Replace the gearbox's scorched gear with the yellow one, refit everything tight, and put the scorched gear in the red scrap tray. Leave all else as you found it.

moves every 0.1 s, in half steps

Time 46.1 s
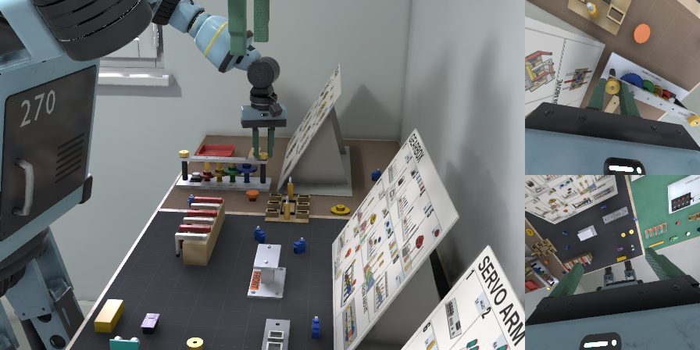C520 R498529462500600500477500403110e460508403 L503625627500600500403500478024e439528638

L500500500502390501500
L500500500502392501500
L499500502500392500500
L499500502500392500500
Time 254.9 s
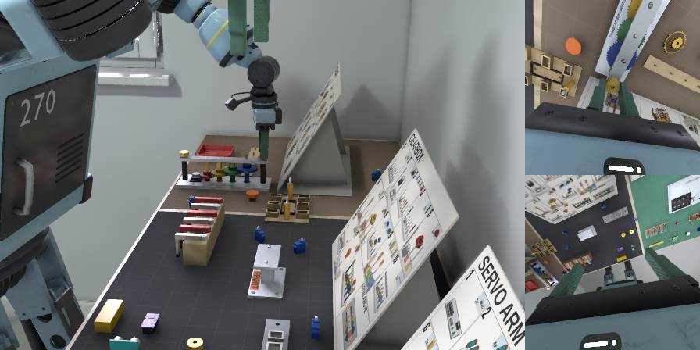C520 R498529462500600500477500403110e460508403 L503625628501600500491500600023e443520635

L496502499500498503511
L500500500500500500500
hold
L500500500500492500500
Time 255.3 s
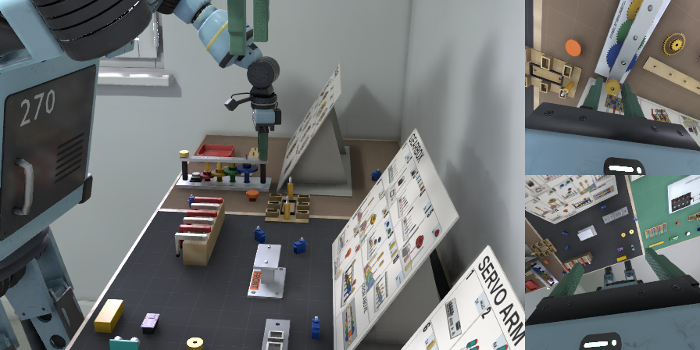C520 R498529462500600500477500403110e460508404 L502625627500600500491500600034e443521635

L500500500500454500500e504494498
L500500500500414500500
L500500500501394498500
L502498501501392498500
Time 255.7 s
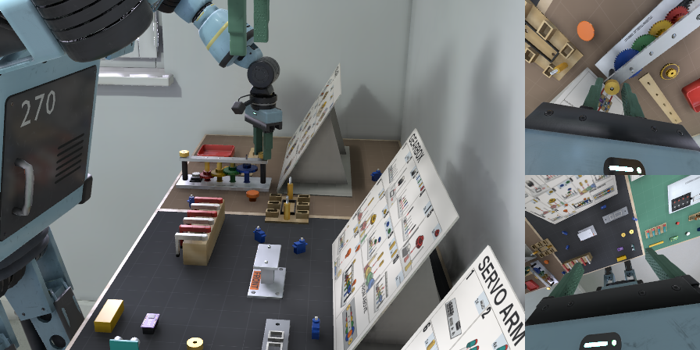C520 R498529462500600500477500403110e460509403 L502625627500600500441500581034e444520635

L500500500500392500500e507494497
L500500500500392500500
L500500500502392501500
L500500500500390500500e508492496
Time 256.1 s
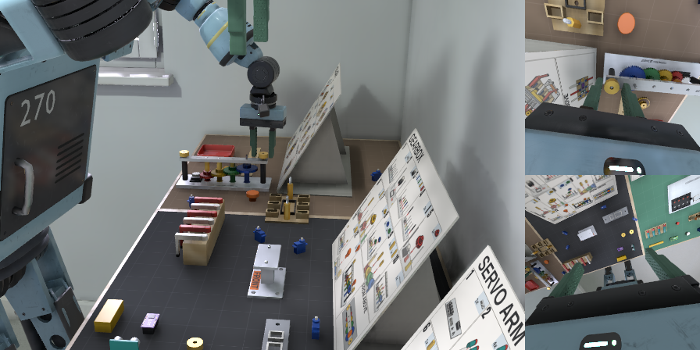C520 R498529462500600500477500403110e460508404 L502625627499600500401500512034e445519635

L500500500501390498500
L500500500503392500500
L500500500500392500500
L500500500500392500500e512490494
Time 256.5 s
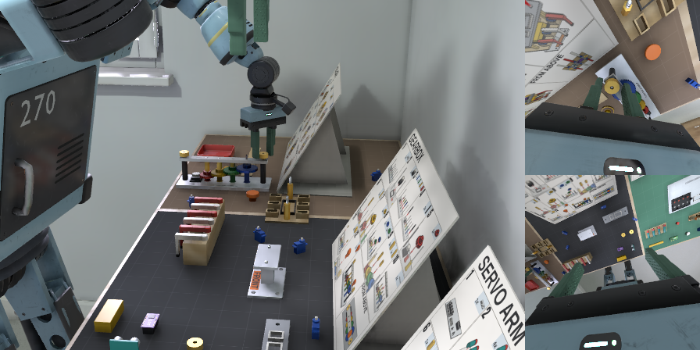C520 R498529462500600500477500403110e460508404 L502625627500600500424500435034e447517634

L500500500500392500500
L500500500501392498500
L500500500501392498500e514484491
L500500500500392500500
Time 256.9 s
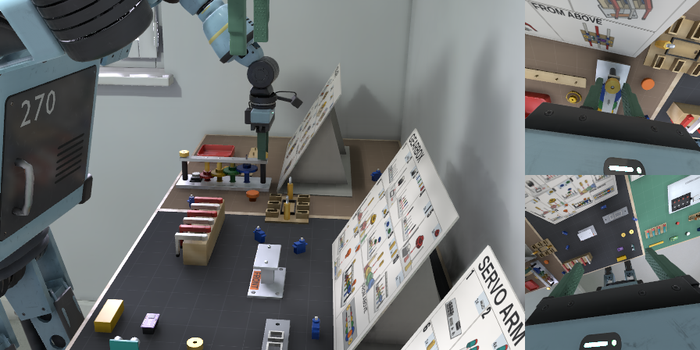C520 R498529462500600500477500403110e460508403 L502625628500600500496500400034e450514632

L500500500500392500500e523482485
L500500500500392500500
L501500498500392500500
L501498498501392498500e523480482
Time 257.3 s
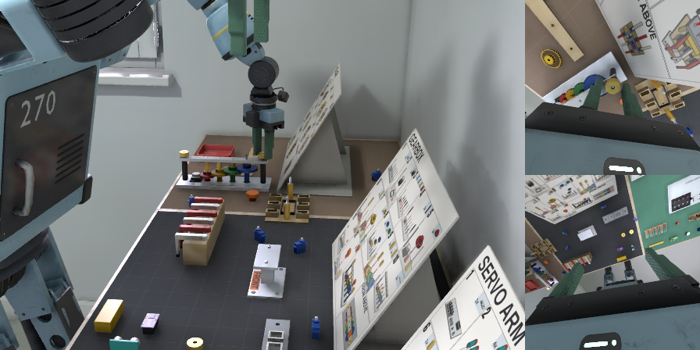C520 R498529462500600500477500403110e461509403 L502625627500600500570500429034e454510629

L500500500501390498500
L500500500500392500500e529482477
L500500500500392500500
L502500501501392498500e534480470
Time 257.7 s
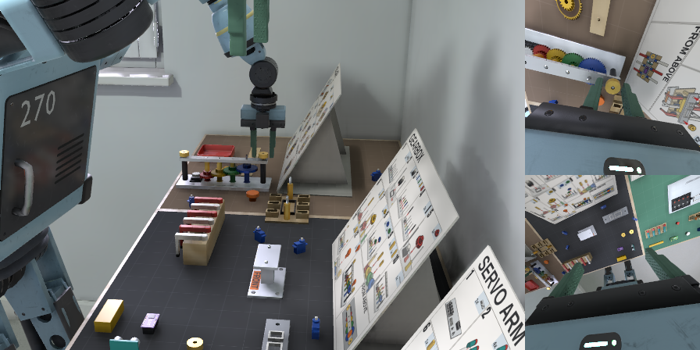C520 R498529462500600500477500403110e461509403 L502625627500600500600500504034e460506623

L500498500501392498500
L500500500500392500500
L500502500500392500500
L501500498500400500500e528490471
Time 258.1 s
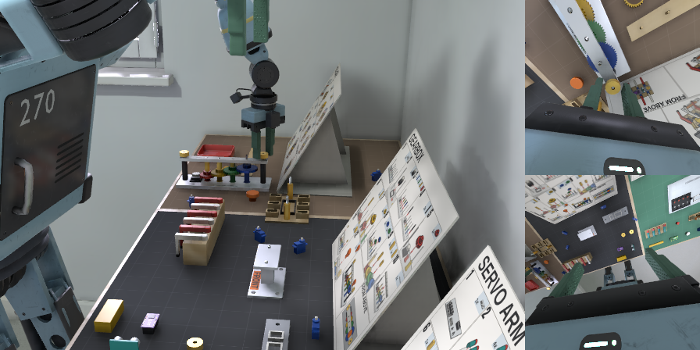C520 R498529462500600500477500403110e460508404 L502625628500600500565500576034e467503617

L501498498500438500500
hold
hold
hold
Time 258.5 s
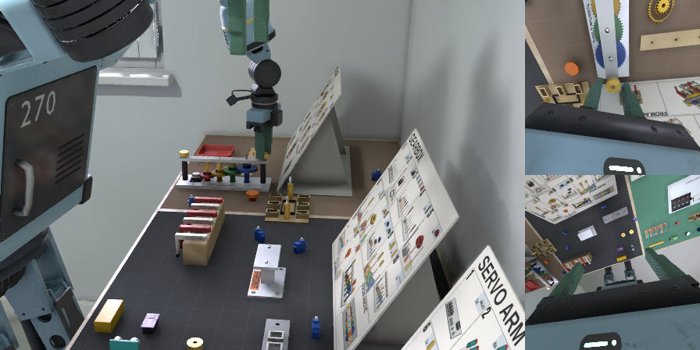C520 R498529462500600500477500403110e461509403 L502625627499600500542500591034e469502615

L500502500500500500500
hold
L500500500500500500479
hold
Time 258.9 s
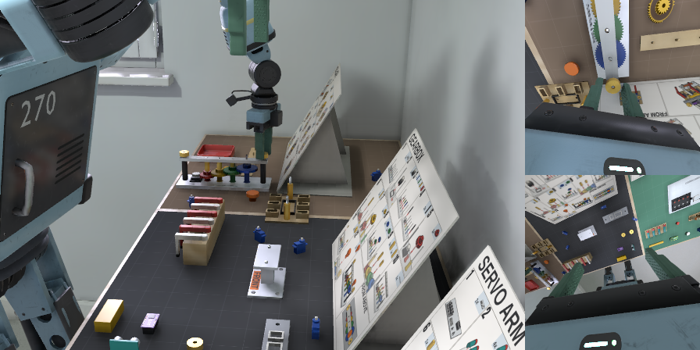C520 R498529462500600500477500403110e461509403 L502625627499600500542500591027e469502615

hold
hold
L498500499500526500500
L498500499500570500500
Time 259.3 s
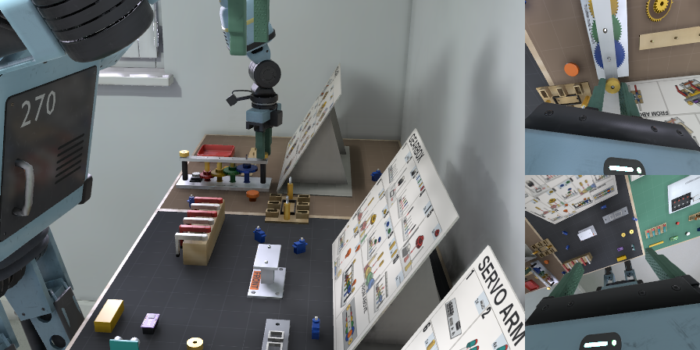C520 R498529462500600500477500403110e461509403 L502625628500600500549500587024e468502615

L497500500500598500500
L497500500500608500500e473512527
L499500502499608502500
L499500502499608502500
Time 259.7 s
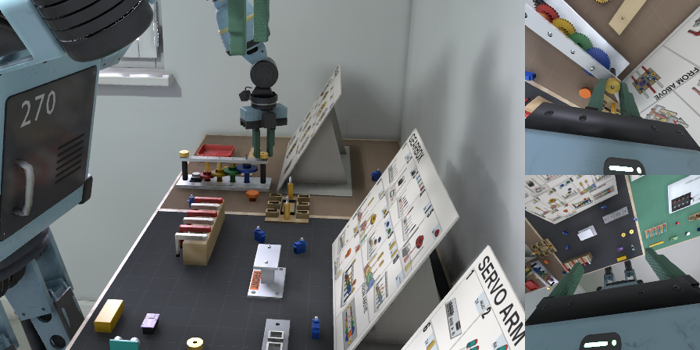C520 R498529462500600500477500403110e460509403 L502625627500600500593500537024e462504621

L499500502499608502500e470520528
L499500502499608502500
L499500502499608502500
L499500502499608502500e475522521
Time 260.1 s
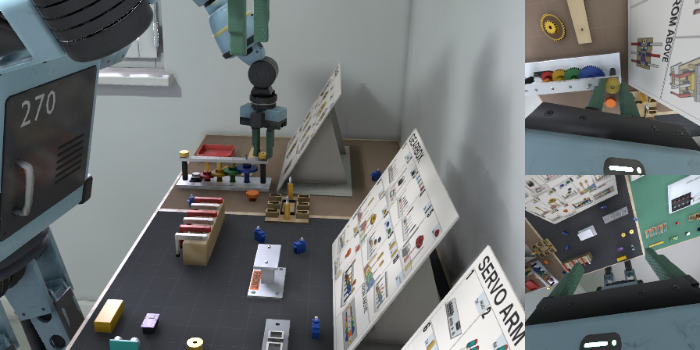C520 R498529462500600500477500403110e461509403 L502625627500600500586500448024e455509628

L499500502499608502500
L499500502500608500500
L500502500500610500500e483518513
L500502500500610500500
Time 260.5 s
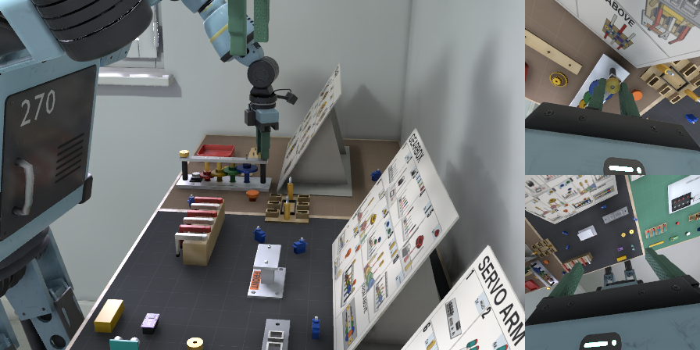C520 R498529462500600500477500403110e460508404 L502625627500600500520500402024e450513631

L500502500499608502500
L500502500499608502500e490514507
L500502500500610500500
L500502500500610500500
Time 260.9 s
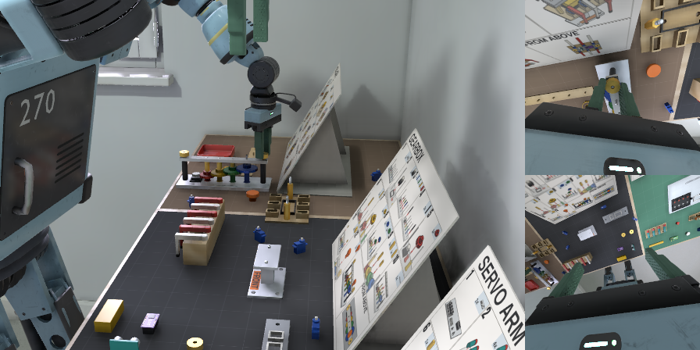C520 R498529462500600500477500403110e460508404 L502625628500600500441500419024e448516633

L498502499499610502500
L498502499499608502500e495510504
L498502499499608502500
L498502499499608502500
